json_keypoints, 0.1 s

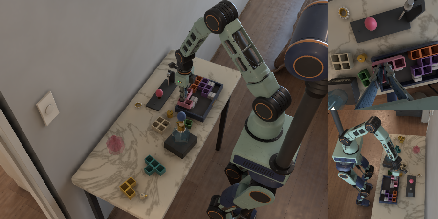R 454 -156 84, 0 0 -100, 0 -100 0, 6. Base. Camera -28 911 1395, 31 -56 -77, -88 -47 -2
{"arm": {"points": [454.4, -156.5, 203.5, 454.1, -143.3, 83.6, 454.1, -169.0, 83.5]}, "base": [0.0, 0.0, 0.000]}

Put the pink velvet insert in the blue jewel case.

{"arm": {"points": [454.4, -156.5, 200.5, 454.1, -146.1, 80.6, 454.1, -166.1, 80.5]}, "base": [-0.1, 0.0, 0.000]}
